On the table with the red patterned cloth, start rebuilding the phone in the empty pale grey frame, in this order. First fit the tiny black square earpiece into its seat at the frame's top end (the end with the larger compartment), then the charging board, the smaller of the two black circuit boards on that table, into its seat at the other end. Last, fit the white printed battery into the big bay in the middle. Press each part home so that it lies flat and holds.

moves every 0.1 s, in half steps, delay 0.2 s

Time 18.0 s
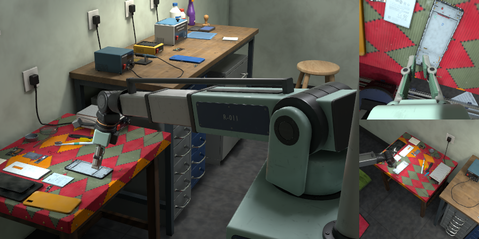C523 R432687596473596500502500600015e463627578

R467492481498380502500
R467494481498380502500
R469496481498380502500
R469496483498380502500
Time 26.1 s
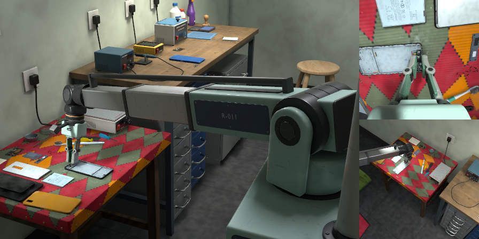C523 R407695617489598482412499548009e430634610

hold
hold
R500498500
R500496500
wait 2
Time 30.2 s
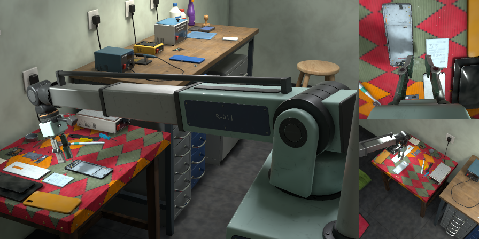C523 R404685599525596487456500410044e408626590

R489534457504500509500
R493534476
R498528489
R498518498
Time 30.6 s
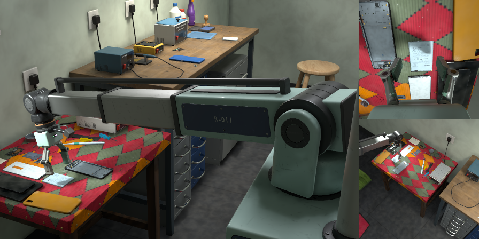C523 R402690590519598491457500410073e410629580

hold
R500504500
hold
hold
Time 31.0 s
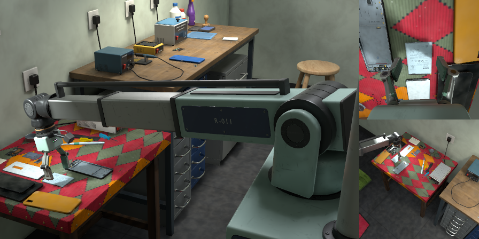C523 R402692590519598491457500410073e410631580

R500512500500498500500
R500524500
R500532500
R500528500
hold
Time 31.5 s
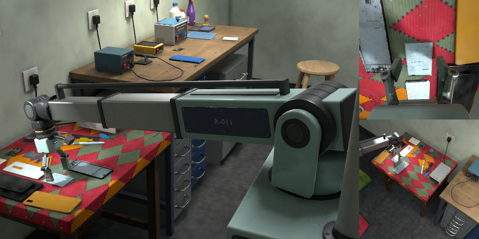C523 R402694590519598491457500410073e410632580

hold
R500502500
R500500500500500502486
hold
R500500500
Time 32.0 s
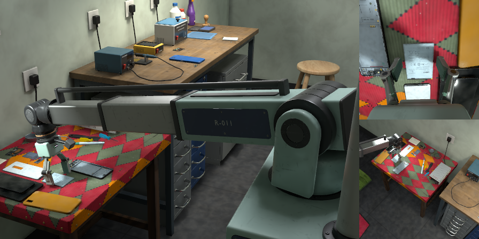C523 R402697590519598491457500410073e410636580

hold
hold
hold
hold
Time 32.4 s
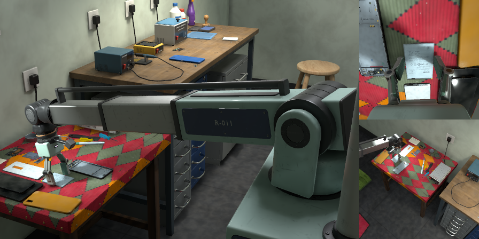C523 R402697590518598491457500410062e410635580

hold
R500488500
R502472502500504500500
R507456508500528500500
R513450515500558500500
R518456520500588500500
R522466523500606500500
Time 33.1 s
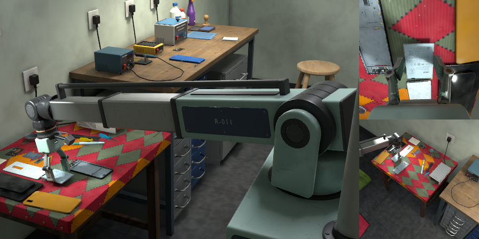C523 R402691591517598489447500415062e412631582

R521476525500616500500
R519482525500618500500
R521488525500620500500
R519490525498620500500
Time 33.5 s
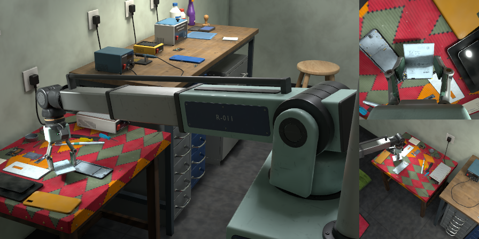C523 R406687595507598481407500462062e420626589

R521494525500620500500
R521496525500620500500
R521498525500620500500
R521498525500620500500
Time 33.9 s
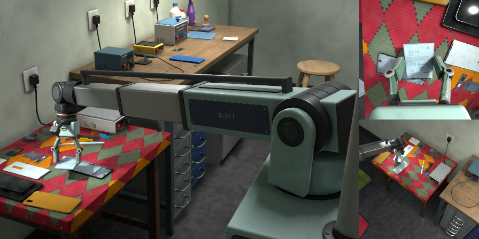C523 R408685598496598480402500520062e427625592

R521500525500620500500
R521502525500620500500
R523504527500622500500
R525508528502622500500
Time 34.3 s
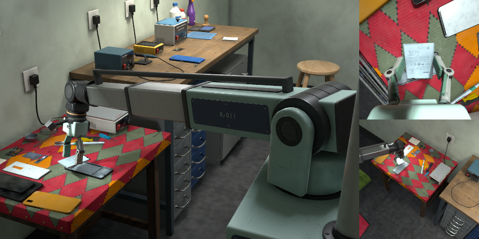C523 R412685603483598488443500582062e439625592

R525510526502620500500
R525514526502616500500
R524522523500604500500
R520532521500586500500
